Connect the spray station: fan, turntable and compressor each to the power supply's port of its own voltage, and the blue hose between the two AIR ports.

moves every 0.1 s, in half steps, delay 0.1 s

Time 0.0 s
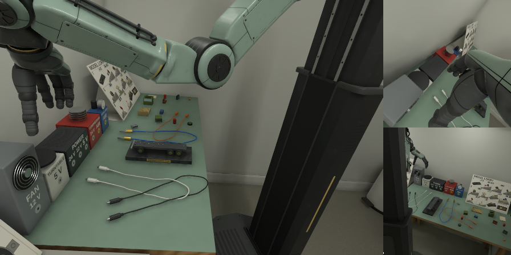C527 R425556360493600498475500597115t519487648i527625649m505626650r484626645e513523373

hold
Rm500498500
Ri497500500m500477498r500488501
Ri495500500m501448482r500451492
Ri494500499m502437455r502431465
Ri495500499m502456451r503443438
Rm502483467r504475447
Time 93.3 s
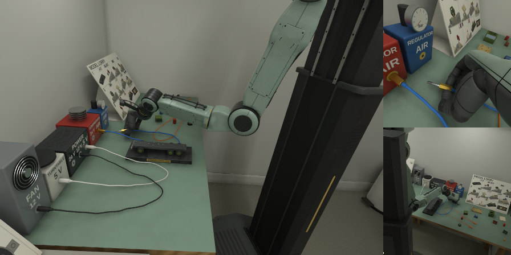C527 R438624465461592490475500597003t522539628i525569630m508553586r487549576e554573415

R502458502500504500500m500500496r500500497
R506464508500510500500t501504499i501496499m500500496r500501497
R513468513500518498500m500500496r500501497
R519474517500524498500r500501497
R517482517500524500500t501505499i501495498m500501498
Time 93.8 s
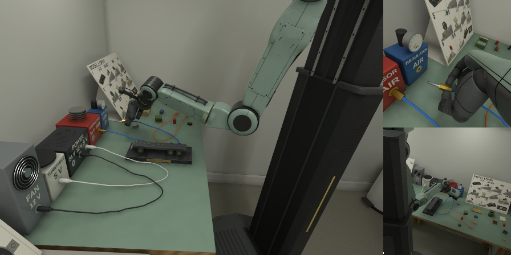C527 R440613466461592493483500598003t522539628i525569631m508553579r487550571e553573415

R511492516500522500500t501506498i501494497m500501498r500501498
R503504514500520500500t500505499i500495498
R495516512500518500500t500504498i500496498r500501499
R488522508500512500500t501504498
R484524503
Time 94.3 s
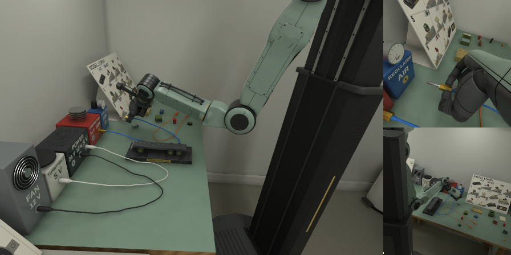C527 R442612471460592501503501600003t522539629i524569631m508554576r487551568e550572415

R480528499
R474528497
R472520497
R472510499t501506498i501495497
R484502501i501494497
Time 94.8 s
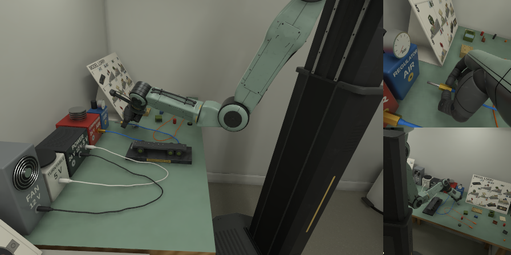C527 R435619471460592501505501600003t523539628i524569631m508554576r487551568e544570416

R496500500t501504498i501496498
hold
hold
R490498500500500498500
R480498501502498496500t500504499
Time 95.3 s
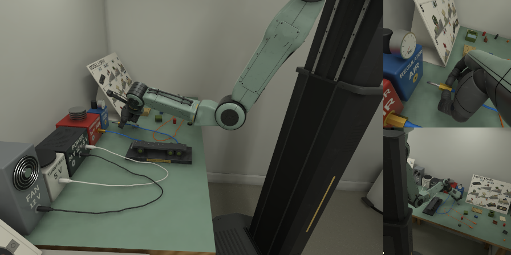C527 R433619471460592501505501600003t523539628i525569631m508554576r487551568e541569417

R478498501t500505499
R480500501500498496500t500504499
R480498501
R482500501t501504498m500500501
R484500501
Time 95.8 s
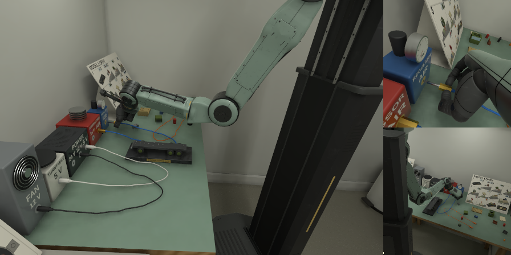C527 R428619471463593501503500600003t522539629i525569631m508554576r487551568e536567418

R486500501
R490500500
R492498498
hold
R498500500
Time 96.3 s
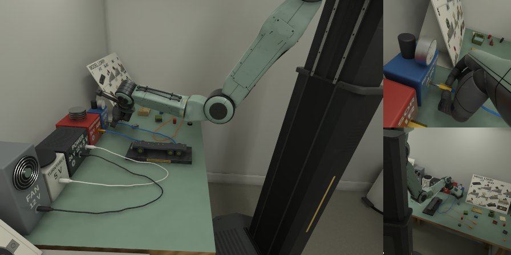C527 R424619471463593501503500600003t523539628i525569631m508554577r487551568e532566418

hold
hold
Rt501505498i501495498r500500501
R496500498t501509496i501492496
R492498498t501510496i501491496
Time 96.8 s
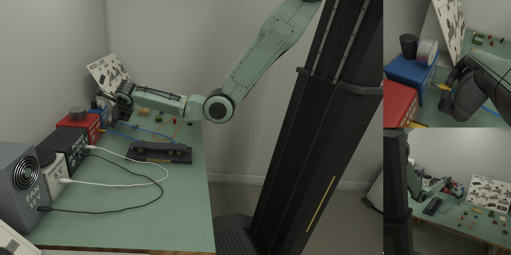C527 R424619471463593501503500600003t523539628i525569631m508554577r487551568e532565419

R490498498t501511496m500500499r500500499
R488498499i502489495
R484498499t502513494i502487493
R484498499t503515493i503485491
R484500499t503517492i504484490
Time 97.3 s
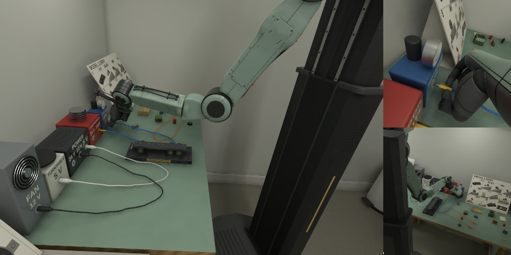C527 R422619471463593501504500600002t522540628i524569631m508554576r487551568e529564419

R484498499t503518491i504482489
R482496499t504520490i504480488
R478498497
R476498497
R478498497
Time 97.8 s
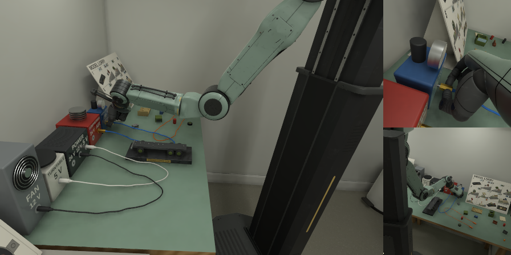C527 R419619471463593501504500600001t522541628i525568631m508554576r487551568e526563419

R480498497
R478498497
R474498497
R472498497t504519490
R498502500500500500500
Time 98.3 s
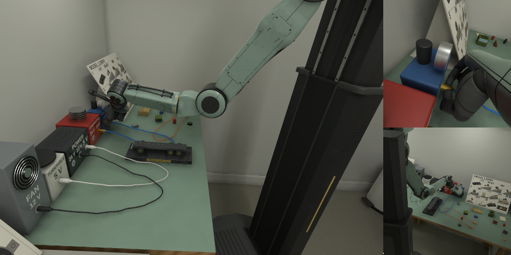C527 R418619471463593502504500600001t520541628i525568631m508554576r487551568e524562420

hold
R498502498
hold
hold
hold
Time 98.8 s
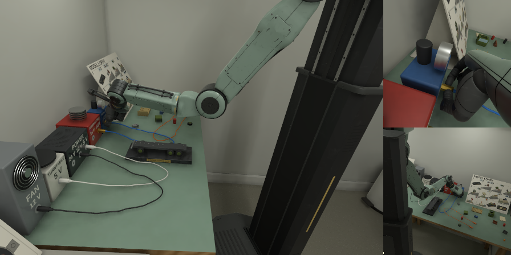C527 R418619471463593502504500600001t520541628i525568631m508554576r487551568e525562419

R502498498500498500500
R506498498
hold
hold
R502500498t503515493i502484491
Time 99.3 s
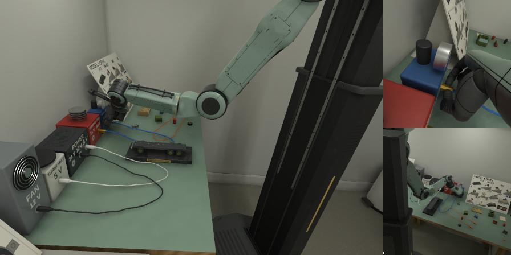C527 R418619471463593501504500600001t520541628i525568631m508554576r487551568e526562419

Rt501505498i501494497
R500500498t500499500i499500500
hold
Rt500499499i499501499
R502498498
R514482499t500497500i500502499
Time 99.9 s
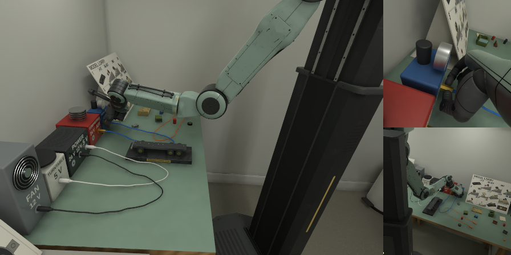C527 R418619471463593501504500600003t520539628i525570632m508554576r487551568e526562419

R526466501t500493501i499508499m500499504r500499503
R530462501t501491502i498510499m500499508r500499506
R528464501t501495501m500498509r500499506
R528470497500504500500t501499500i499502500m499500507r500499507
R530474489500508502500t501501499m499500505r500499506
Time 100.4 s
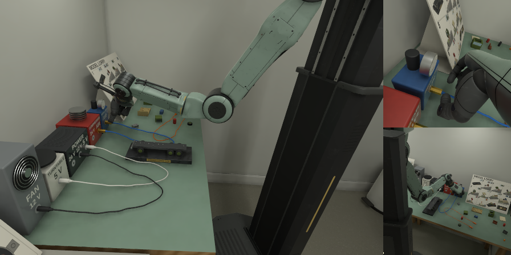C527 R425610471462593501504500600016t521531629i523581630m508552585r487550574e533566418

R535476475502514506500r500499504
R541478464504520510500m500500502
R533486465502520510500
R523494471502518508500r500500501
R525498471504520510500
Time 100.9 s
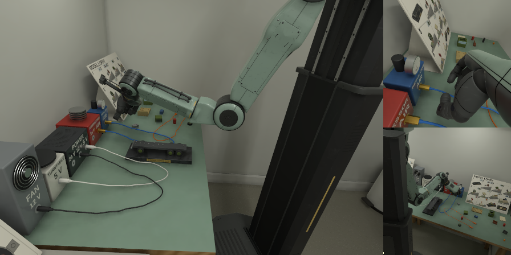C527 R433604465457590509518499598015t522532628i523580630m508552589r487549579e540569414

R535500465505524514500
R548504456509530522500
R556510454511534528500
R554514460511530528500
R547514470511524526500
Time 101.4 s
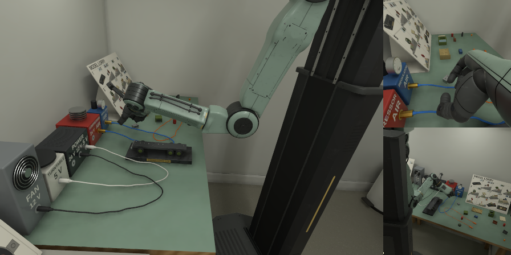C527 R444605455446580527542498591015t522532628i523580630m508552589r487549580e550572408

R537510478509518522500
R529506485507514516500
R516504491504508510500
hold
hold
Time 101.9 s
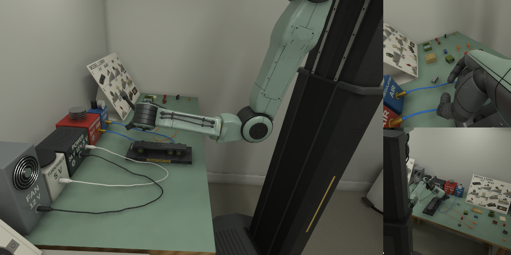C527 R453606450438567542556500583015t522532628i523580630m508552589r487549580e559574406

hold
R500498500
R500492498e500492500
R500482498e500480500
R500468500e500468500
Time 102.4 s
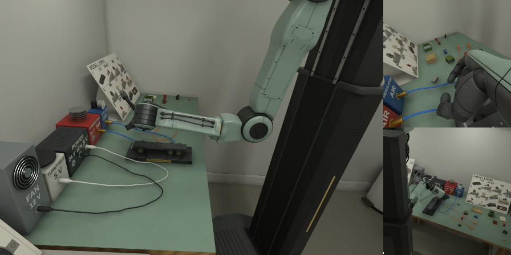C527 R453606450438567542556500583015t522532628i523580630m508552589r487549580e559573406

R500458502e500462500
R500448500e500460500
R500452500e500460500
R500460500e500460500
R500462500e500460500
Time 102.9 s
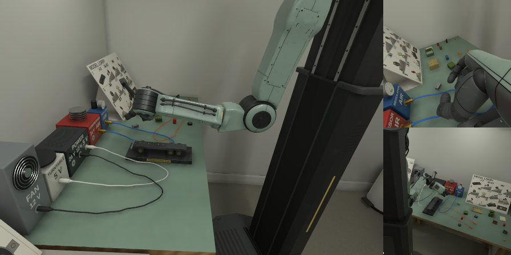C527 R453594450438567541556500583015t522532628i523580630m508552589r487549580e559563406

R500460500e500460500
R500460500e500460500
R500460500e500460500
R500460500e500460500
R500460500e500460500
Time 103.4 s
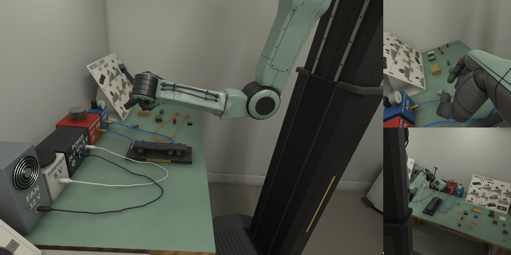C527 R453582450438567542556500583015t522532628i523580630m508552589r487549580e559550406

R500462500e500460500
R500460500e500460500
R500462500e500460500
R500468500e500460500
R500480500e502468500
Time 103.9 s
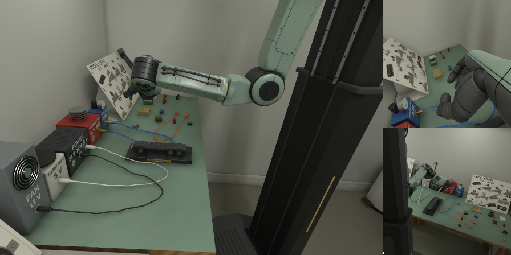C527 R453571450438567542556500583015t522532628i523580630m508552589r487549580e559539406

hold
hold
hold
hold
hold
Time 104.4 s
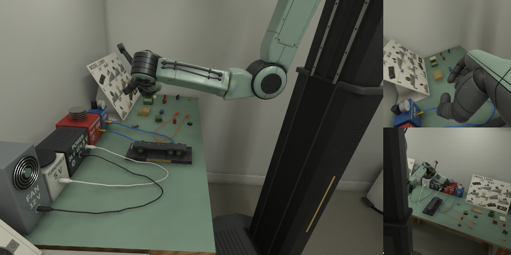C527 R453569450438567541556500583015t522532628i523580630m508552589r487549580e559537406

B500500497
B500500490
B500500481
B500500472
R500500502 B500500463
B500500456
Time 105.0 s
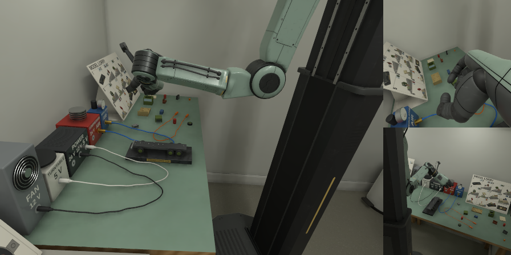C527 R455569457441567545560500580015t522532628i523580630m508552589r487549580e559537408

B500500450
B500500445
R502500502 B500500441
B500500437
B500500436
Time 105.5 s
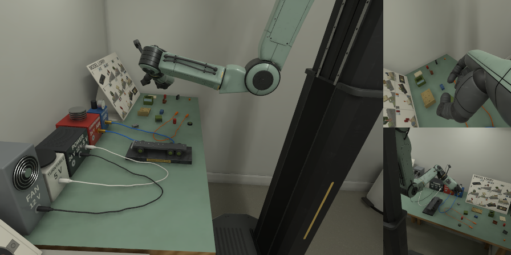C527 R467569484451567556575500566015t522532628i523580630m508552589r487549580e559537415

B500500436
B500500436
B500500438
B500500442
B500500446
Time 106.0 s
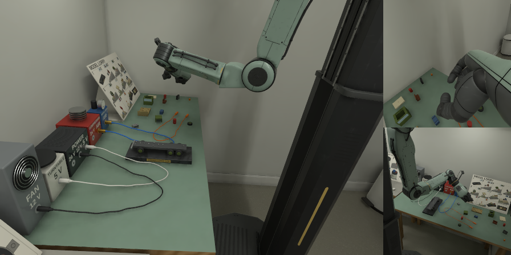C527 R490570515467567567590500544015t522532628i523580630m508552589r487549580e561537425

B500500451
B500500458
R498498498 B500500466
B500500475
B500500483
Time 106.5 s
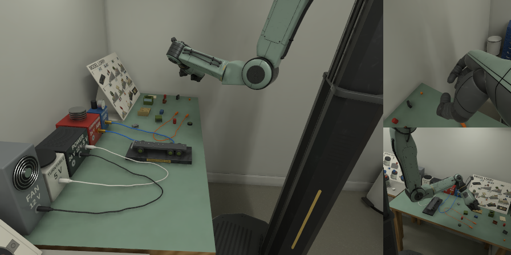C527 R507569529477567571595500530015t522532628i523580630m508552589r487549580e562537429

R498500498 B500500492
B504500498
B514500500
B527500501
B539500501
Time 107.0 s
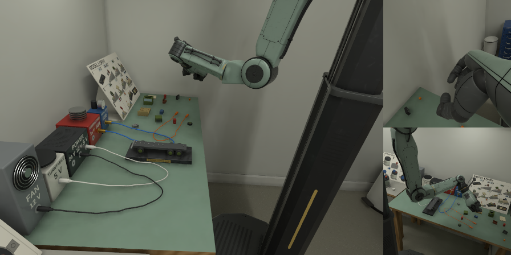C527 R509569533480567572596501527015t522532628i523580630m508552589r487549580e561537431

B547500500
B552500500
B553500500
B550500500
B544500499
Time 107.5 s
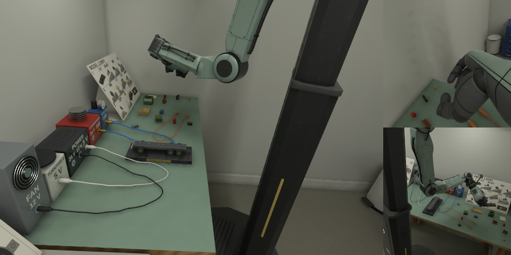C527 R482569545480567572596500527015t522532628i523580630m508552589r487549580e532537444

B535500500
B524500500
B512500500
hold
hold
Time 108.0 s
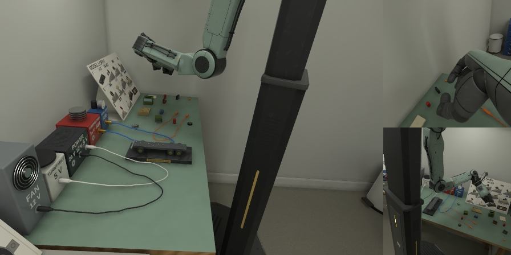C527 R469570551480567572596500527015t522532628i523580630m508552589r487549580e522537449

hold
hold
hold
hold
hold
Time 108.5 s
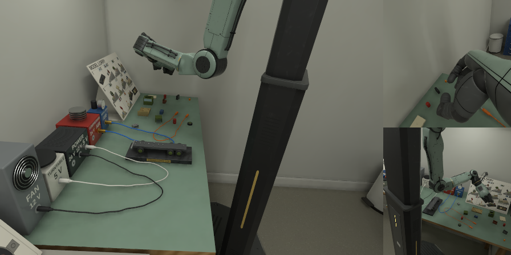C527 R469570551480567572596500527015t522532628i523580630m508552589r487549580e522537449

R504518490498506500500t500501500i500499500
R505544482498512502500
R511566472498518502500t501505499i501495498m500500498r500500498
R518580461496524500500t500501500i500499500m500501500r499500500
R530588451492528500500t500504499i500496499m500500499r500500499
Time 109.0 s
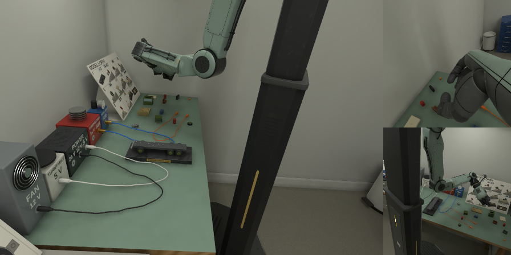C527 R471578547485567572598502518012t522534628i523578630m508552589r487549579e521537449

R540590446488532501500t500499501i500501501m500500501r500500501
R542578446480532499500m500500501
R538560452474528501500
R528544463474520503500
R519530471476516503500
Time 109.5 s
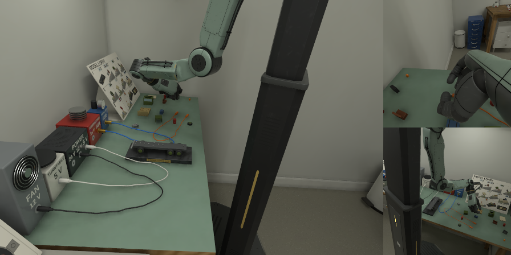C527 R483602532506578563599502488012t522535629i524578630m508552589r487549580e518536451

R513520477480512501500
R509518480482510503500
R511524472476512505500
R513532465470516505500
R511536472472514505500
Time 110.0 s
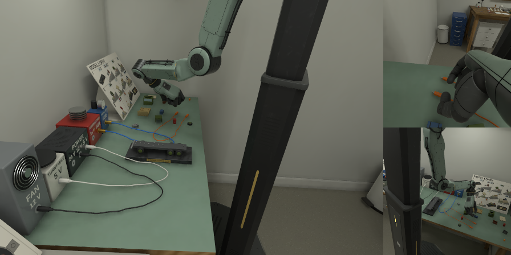C527 R486608524509588547597502478012t522534629i524578630m508552589r487549580e517536452

R509536484480510503500
R508532498
R504526506
R502514504498500502500
R500504502
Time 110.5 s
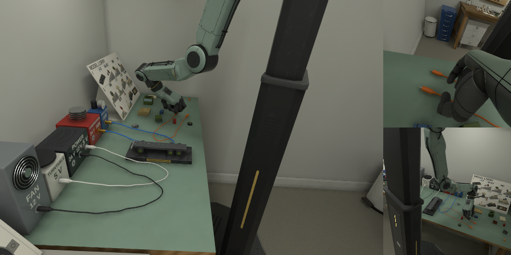C527 R489618520511594533595500470012t522534629i524578630m508552589r487549580e514535456

hold
hold
R505512516
R509524534500498500500
R512530542
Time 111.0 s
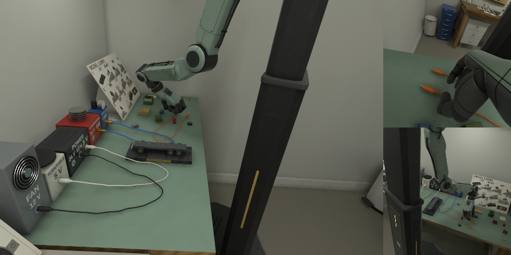C527 R490620523510594532595500470012t522534629i524578630m508552589r487549580e513534459

R512532538
R507528524
R502522508
hold
R500502500
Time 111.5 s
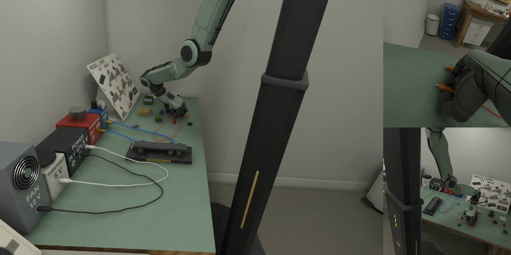C527 R491627530510594533596500471011t523535628i524578630m508552589r487549580e508532465

R500502500
hold
Rt500502500i500498500
Rt499505500i500495500
hold
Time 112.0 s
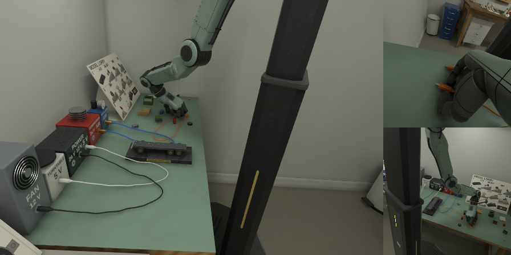C527 R491628530510594533596500471010t523536628i524577630m508552589r487549580e509532465

Ri500495500
Ri501495500
Ri501495500
Rt500502500i501495500
Rt500503500i500495500
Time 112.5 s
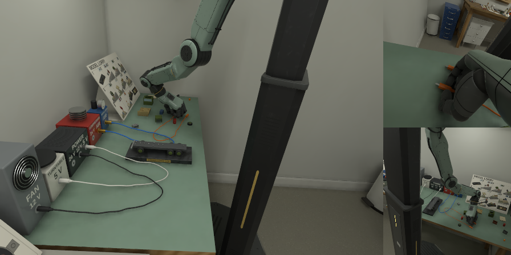C527 R491628530510594533596500471002t522540628i525569631m508552589r487549580e508532465

Rt500499500i500499499
Rt500502499i500498498m500500499r500500498
Rt501504498i501496497m500500496r500500496
R500498500t501506498i501495497
R500482500t501508497i502493496m500500496r500500496
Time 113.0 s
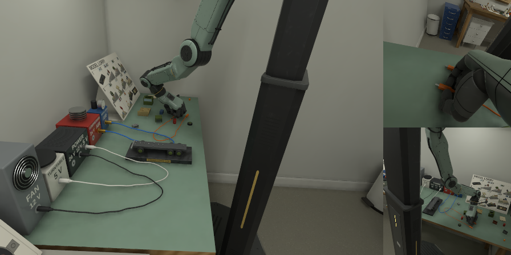C527 R491627530510594532596500471000t522541628i525567630m508552586r487549576e509532465

R500464500t501505498i501495498m500500496r500500497
R500456500t500504499i500496499m500500496r500500497
R500454502t500505499m500500496r500501497
R500458504504498498500t501506498i501494498m500500496r500501497
R500462508508498496500t501507497i501493497m500500496r500501497
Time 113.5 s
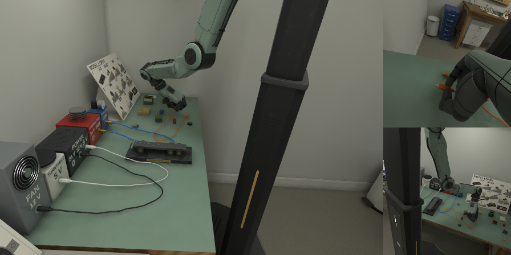C527 R491616530509594533596501471000t522541628i525567631m508553580r487550571e513534460

R499450514514496493500t501508497i501492496r500501497
R499434520522492491500t502509496i502492495m500501498
R499432520526492491500t501508496i501493496r500501498
R499438518526494491500t502509496i502492496m500501499r500501499
R499454514520494493500i501492495
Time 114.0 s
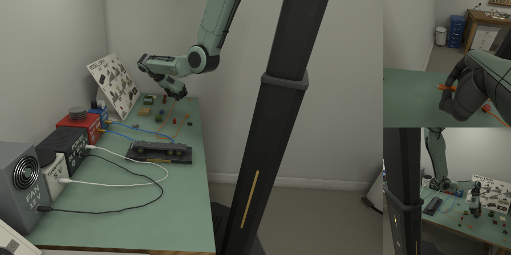C527 R491601535513586549597499476000t522542628i525566630m508554576r486551568e516535456

R499466512516496495500t502511495i502490495
R498468510516496495500
R496460508518496495500t501507497i501493497
R494440506522494495500t500505498i500496498
R492422506524494495500t501505498
